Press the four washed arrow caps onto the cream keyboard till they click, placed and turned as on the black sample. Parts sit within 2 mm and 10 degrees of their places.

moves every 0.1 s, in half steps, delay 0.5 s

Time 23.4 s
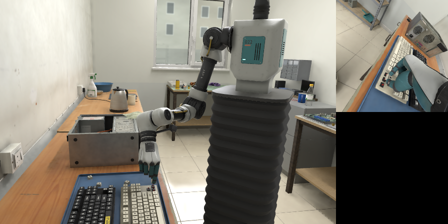C514 R491616463500600500517500401003t515534624i516559626m507545563r490542556l478541551e535565547

R502514501
R502512501
R501510498
R501506498
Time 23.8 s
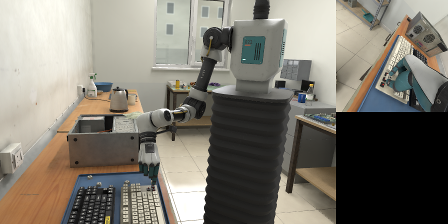C514 R491618463500600500516500401003t515534624i516559626m507545563r490543556l478541551e535565547

R501502498
hold
hold
R502498501
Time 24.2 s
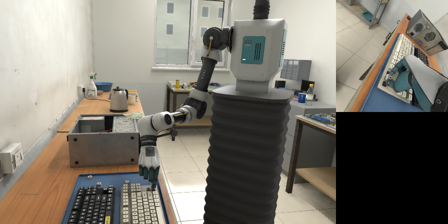C514 R491621463500600500515500401003t515534624i516559626m507545563r490543556l478541551e536565547

hold
hold
hold
hold
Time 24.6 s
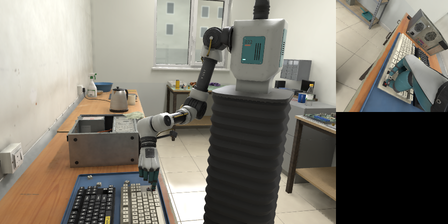C514 R491622463499600500515500401003t515534624i516559626m507545563r490543556l478541551e536565547

R504498502
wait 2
R502498501
hold
Rt501513496i502486495
Rt501504499i501495499
Rt500499500i500501500
Rt500496500i500503500
R502498501t500494500i499505499
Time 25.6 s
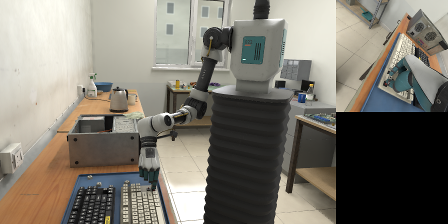C514 R491622463499600500515500401003t515534624i516559626m507545563r490543556l478541551e536565547

Rt500490500i499509499m500498503r500498504l500500503
Rt499489501i499509500m500499503r500499504l500499503
Rt499489501i499509500m500499507r500498507l501498506
Rt500498501i499508501m499500505r500499504
Rt500503500i499508501r500501503l500500503
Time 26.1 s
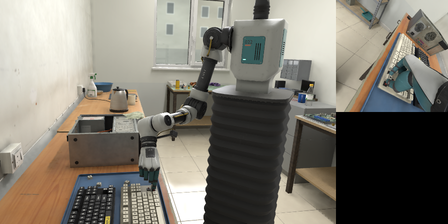C514 R491622464499600500515500401005t515533623i516561626m507545563r490543556l478541551e536565547

Ri499508502m500500502r500500502l500500502
R502492495m500500502r500499503l500500502
R502488496m500500502
R500484500i499503501m500500502
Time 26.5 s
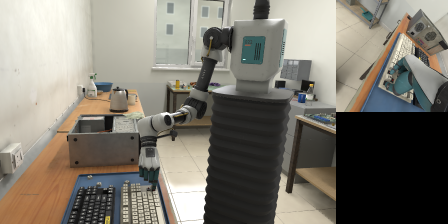C514 R491622464499600500515500401018t515522624i515566624m507543569r490541562l479539556e536565547

R499482508i500496500m500500502
R497486516i500495499
R496492523
R495498520i500498500
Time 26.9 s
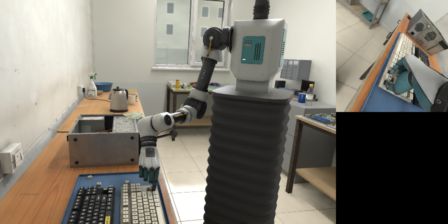C514 R491621464499600500515500401018t515525624i515573626m506543572r490540566l478539559e536565547

R496502514
R499506506
R501508503
R500506500
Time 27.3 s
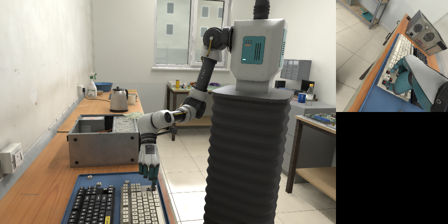C514 R490619467499600500515500401015t515526624i515569625m506543574r490540566l478539559e535565551

R502506501
R502510501
hold
R502510501
